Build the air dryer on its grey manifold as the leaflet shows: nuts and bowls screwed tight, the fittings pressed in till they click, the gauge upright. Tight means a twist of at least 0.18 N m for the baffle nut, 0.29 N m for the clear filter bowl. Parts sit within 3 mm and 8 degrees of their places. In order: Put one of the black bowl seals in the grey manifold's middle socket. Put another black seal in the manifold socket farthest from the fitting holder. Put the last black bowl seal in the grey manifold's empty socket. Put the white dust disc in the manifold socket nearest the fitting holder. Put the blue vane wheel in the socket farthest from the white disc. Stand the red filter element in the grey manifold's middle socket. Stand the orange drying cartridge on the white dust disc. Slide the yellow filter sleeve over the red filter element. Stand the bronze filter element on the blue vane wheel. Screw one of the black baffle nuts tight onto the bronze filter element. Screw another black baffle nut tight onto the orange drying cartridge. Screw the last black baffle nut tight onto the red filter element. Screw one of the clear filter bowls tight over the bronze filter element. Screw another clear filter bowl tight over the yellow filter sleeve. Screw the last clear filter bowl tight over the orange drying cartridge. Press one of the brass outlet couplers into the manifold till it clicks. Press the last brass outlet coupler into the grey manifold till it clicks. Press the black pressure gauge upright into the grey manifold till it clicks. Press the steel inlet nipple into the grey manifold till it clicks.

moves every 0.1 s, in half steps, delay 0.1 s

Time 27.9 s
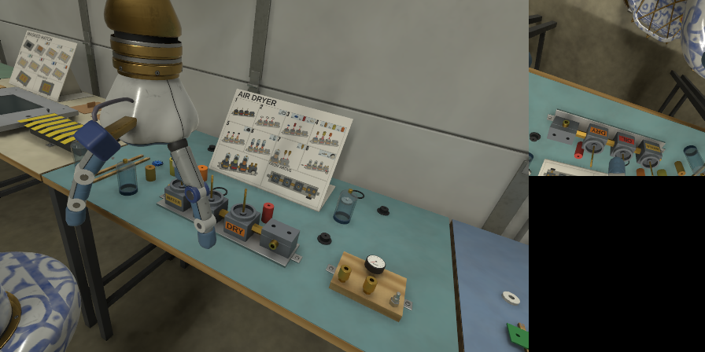C528 R471546323500600500419500558142t500418647i571541647m429541647e392483302

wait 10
B503500501
B510499504
B519498508
B527497512
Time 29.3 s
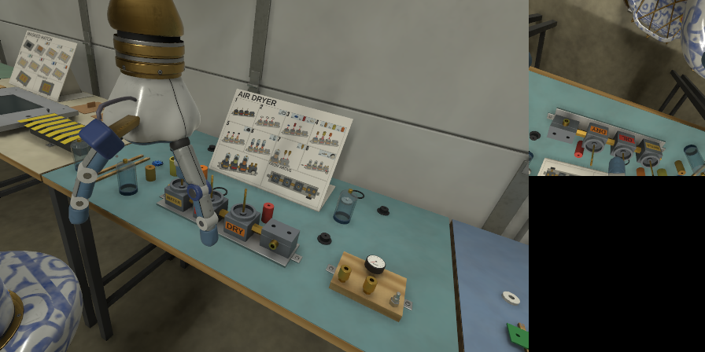C528 R471546325500600500418500558142t500418647i571541647m429541647e393483304

B534497515
B540497518
B543497519
B543496519
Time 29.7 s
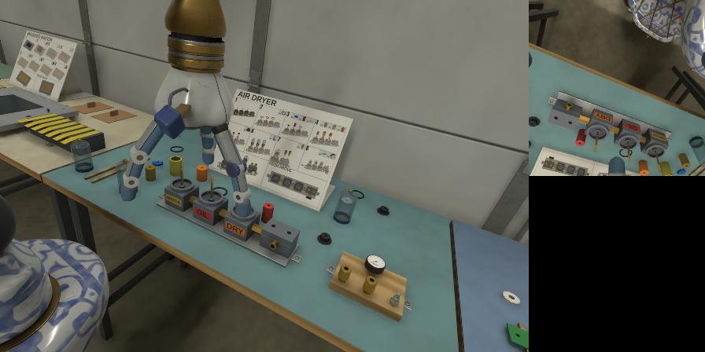C528 R480546340500600500416500554142t500418647i571541647m429541647e402483315

B541496518
B539497517
B533498515
B524498511
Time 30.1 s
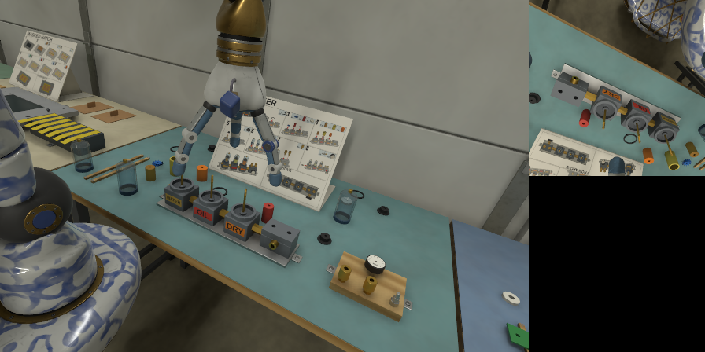C528 R490546359500600500413500549142t500418647i571541647m429541647e414483330

B516498507
hold
hold
hold
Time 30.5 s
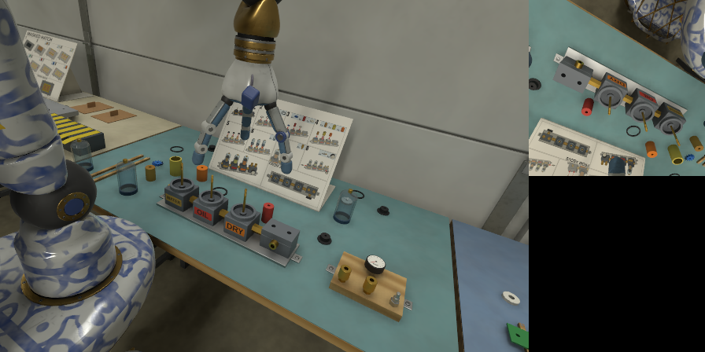C528 R494546367500600499412500547142t500418647i571541647m429541647e418483336

hold
hold
hold
R497490510t500503500i498499500m502499500
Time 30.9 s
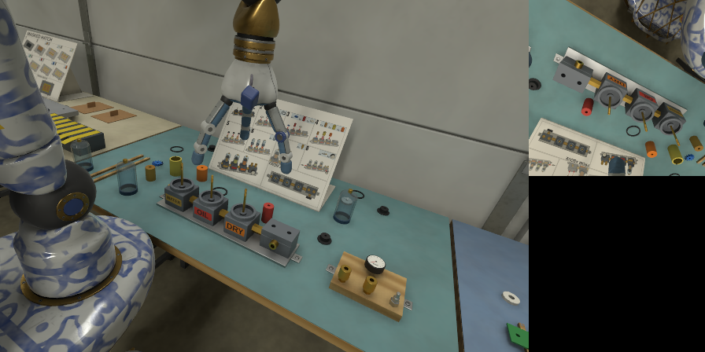C528 R493546367500600500412500547142t500418647i571541647m429541647e418483336

R495486526500502500500t500508500i493496500m507496500
R489500545500506500500t500512500i490494500m510494500
R485520562500508500500t500511500i491495500m509495500
R482536578500508500500t500508500i491495500m509495500
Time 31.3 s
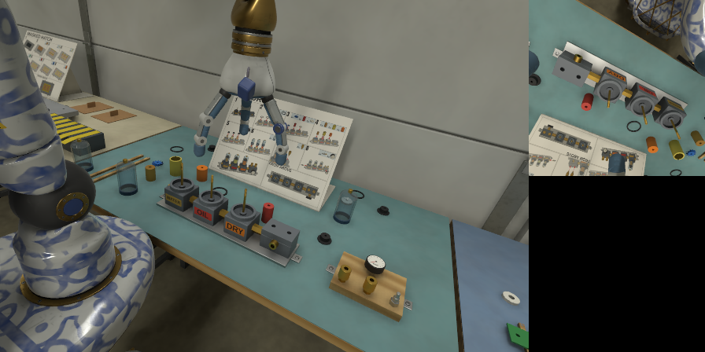C528 R492545372500600500413501549132t500426647i564537647m436537647e418483337

R481548588502508501500t500506500i491495500m509495500
R481554588502508501500t500505500i491495500m509495500
R480556588502508501500t500505500i491495500m509495500
R480554586502508501500t500506500i491495500m509495500
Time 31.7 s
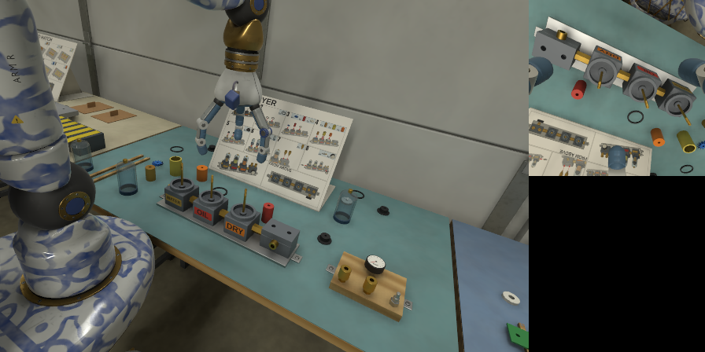C528 R488555391500600499416501555109t500435647i554531647m447531647e422482344

R478556587502506501500t500507500i491494500m509494500
R480558588502506499500t500508500i490494500m510494500
R480558588502508499500t500508500i490494497m510494497
R480558588502508501500t500508500i490494493m510494493
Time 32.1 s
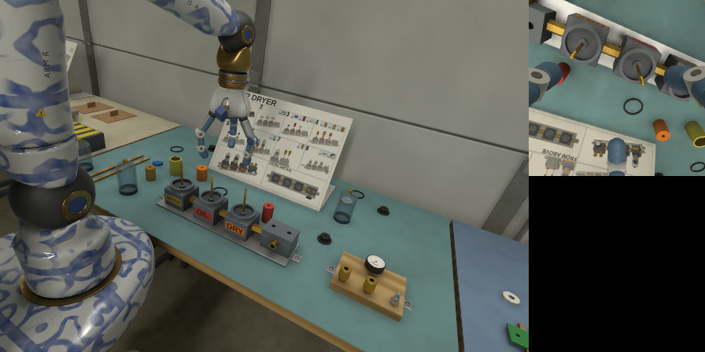C528 R483568410500600499419501559088t500443647i543525647m457525647e427482356

R482558586502508501500t500508500i490494489m510494489
R483560584502508499500t500509499i490494488m510494488
R481560584502508499500t500511493i490495492m510495492
R481562582502508499500t500512489i491495496m509495496
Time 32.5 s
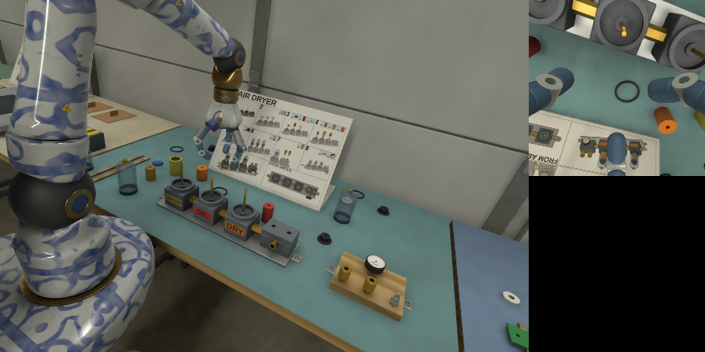C528 R478581429500600499423501564061t500453647i530517637m470517637e432485372

R482566580502508501500t500512487i491495499m509495499
R484570570502506501500t500511491i490494499m510494499
R488568559504504499500t500509496i495497500m505497500
R492560537t500507499i495497500m505497500
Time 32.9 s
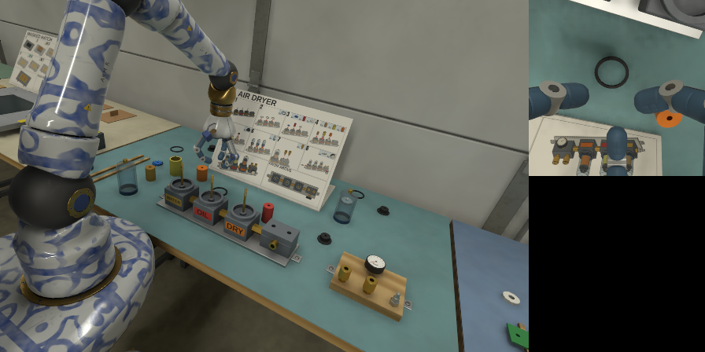C528 R474596446500600499427501568035t500469634i519511633m481511633e435492388

R497546518t500505500
R500524506t500504500
Rt500506500
R500500500t500506500
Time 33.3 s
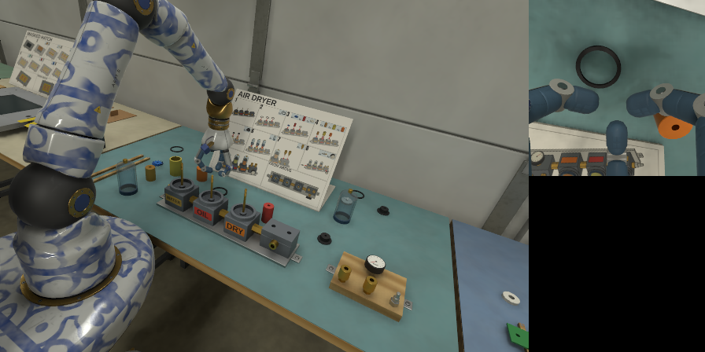C528 R473606451500600500427500569023t500476633i515508633m485508633e437496395

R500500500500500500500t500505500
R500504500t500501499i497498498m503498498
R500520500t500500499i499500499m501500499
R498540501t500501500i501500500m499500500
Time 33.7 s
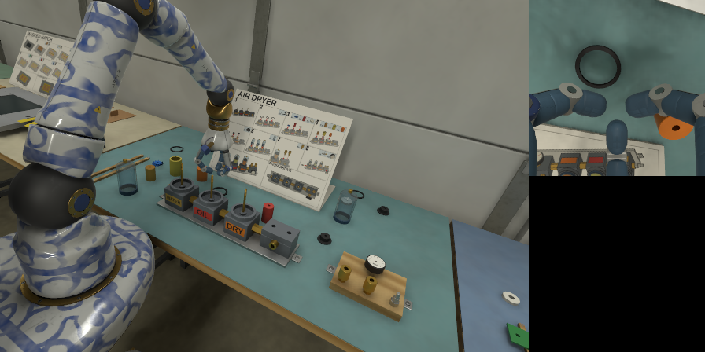C528 R473606451500600500427500569018t500482633i514508633m486508633e437496395

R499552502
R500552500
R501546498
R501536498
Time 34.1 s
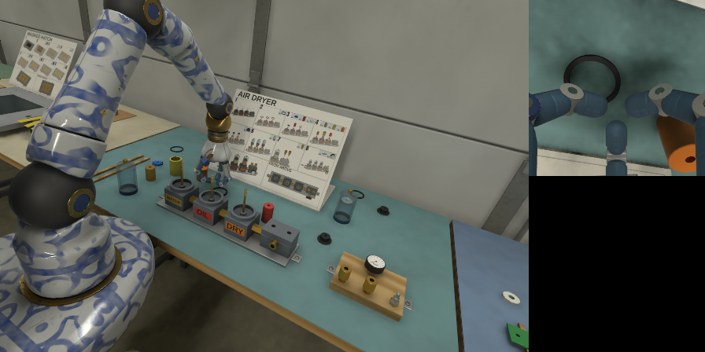C528 R472617452500600500427500569018t500483632i515508632m485508632e439500400

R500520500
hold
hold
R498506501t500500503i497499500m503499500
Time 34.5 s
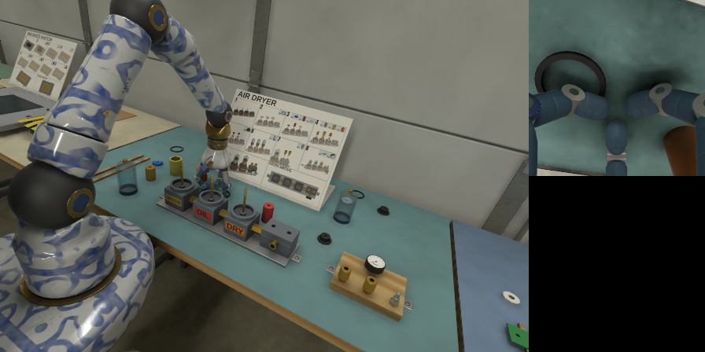C528 R473621451500600500428500569017t500484630i515508632m485508632e440502402

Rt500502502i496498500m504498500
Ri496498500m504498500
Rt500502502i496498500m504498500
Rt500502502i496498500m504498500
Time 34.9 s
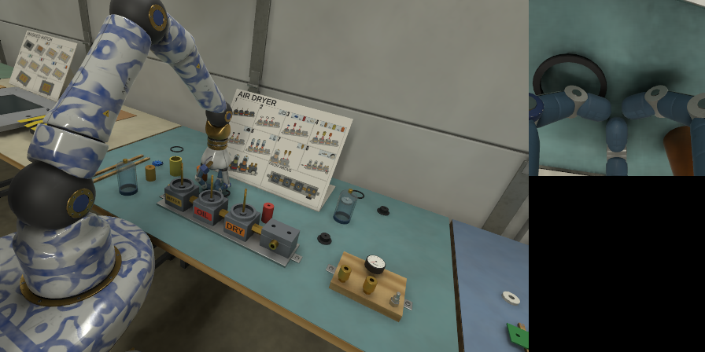C528 R473621451500600500427500569010t500487630i511506633m489506633e440502402

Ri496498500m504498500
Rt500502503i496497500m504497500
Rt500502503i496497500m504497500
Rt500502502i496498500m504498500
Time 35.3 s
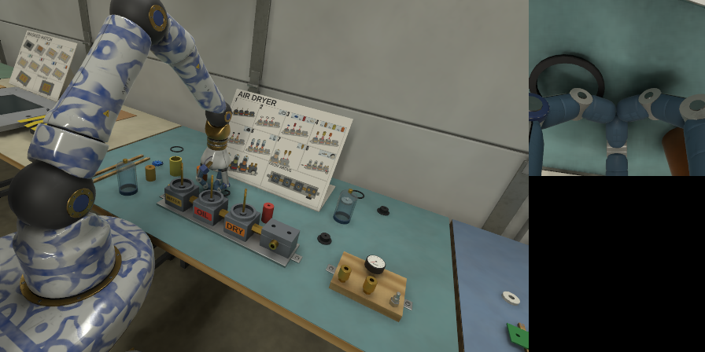C528 R472621452500600500427500569001t500491631i507504633m493504633e440502402

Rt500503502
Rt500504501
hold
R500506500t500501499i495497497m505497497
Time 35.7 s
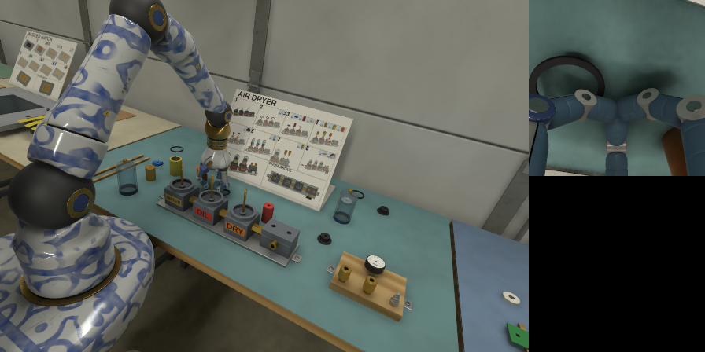C528 R472621452500600500427500569000t500493633i507504634m493504634e440502402

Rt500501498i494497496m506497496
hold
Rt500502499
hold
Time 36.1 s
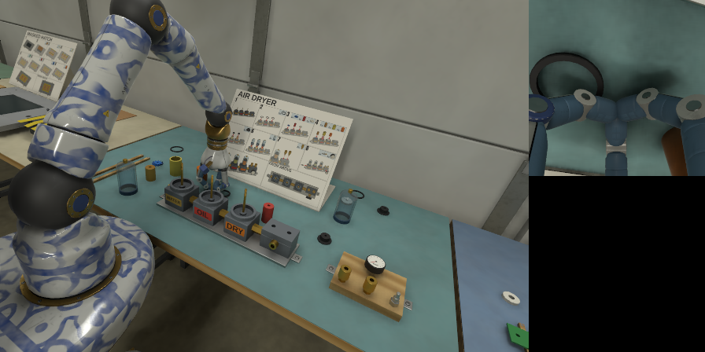C528 R472621452500600500427500569000t500492632i507503633m493503633e440502402

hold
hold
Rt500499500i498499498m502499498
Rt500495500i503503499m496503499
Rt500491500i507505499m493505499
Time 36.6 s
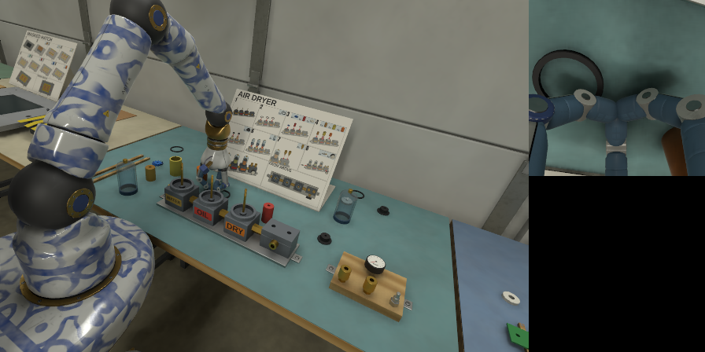C528 R472621452500600500427500569000t500492632i507503633m493503633e440502402

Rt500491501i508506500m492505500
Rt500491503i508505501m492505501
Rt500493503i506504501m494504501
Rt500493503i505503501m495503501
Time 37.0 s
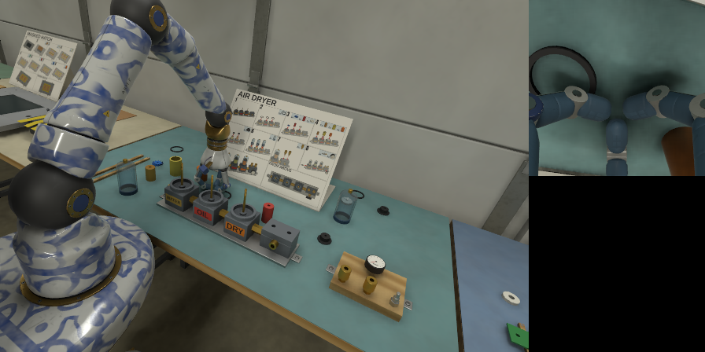C528 R472621452500600500427500569014t500486631i513508632m487508632e440502402

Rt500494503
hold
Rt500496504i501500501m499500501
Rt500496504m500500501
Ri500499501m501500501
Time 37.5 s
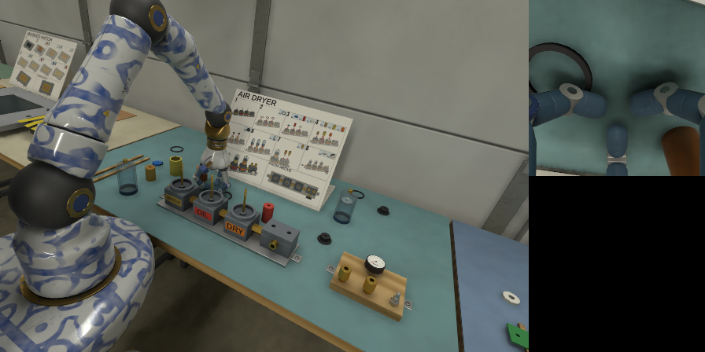C528 R472621452500600500427500569022t500483632i517510633m483510633e440502402

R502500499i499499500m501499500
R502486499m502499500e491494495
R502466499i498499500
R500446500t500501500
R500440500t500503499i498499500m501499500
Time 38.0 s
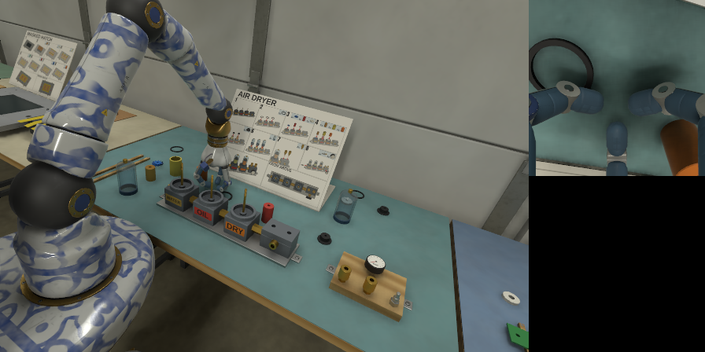C528 R472618452500600500427500569023t500479635i516509633m484509633e438501401

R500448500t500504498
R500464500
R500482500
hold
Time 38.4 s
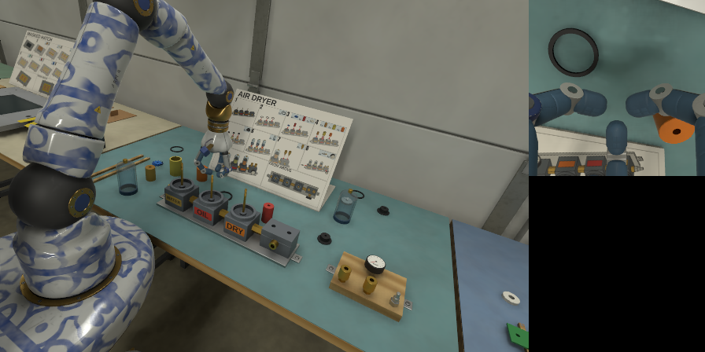C528 R472607452500600500427500569018t500483633i515508633m485508633e436496395

hold
hold
R513514483
R524530467
